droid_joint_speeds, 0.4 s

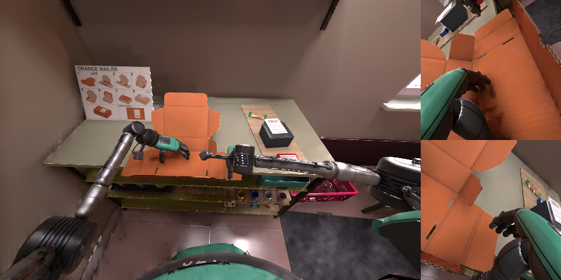R joints 52 50 -77 128 21 -89 90, 399 -129 70, 0 0 -100, 97 -25 0, 80, tips 15 -1 124, 21 95 125, 4 94 125, -13 95 122, -28 95 107. L joints 32 16 -21 77 60 -84 -69, 500 104 16, 2 -3 -100, -8 100 -3, 96, tips 16 10 123, 21 -105 124, 4 -106 126, -13 -107 122, -28 -104 102. Torso joints 314. Base. Head -7 44. Camera 103 -10 550, 68 -9 -73, -12 -99 1

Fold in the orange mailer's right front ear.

[0.02, -0.33, -0.07, -0.35, -0.07, -0.02, 0.05, 0.16, 0.000, 0.000, 0.000, 0.000, 0.000, 0.000, 0.000, 0.000, 0.000, 0.000, 0.000, 0.000, 0.000, 0.000, 0.000, 0.00, 0.00, 0.00, 0.01, 0.00, 0.00, 0.01, 0.00, 0.000, 0.000, 0.000, 0.000, 0.000, 0.000, 0.002, 0.001, -0.003, 0.000, 0.000, 0.000, 0.000, 0.000, 0.000, 0.000, 0.000, 0.000, 0.000, 0.00, 0.00]
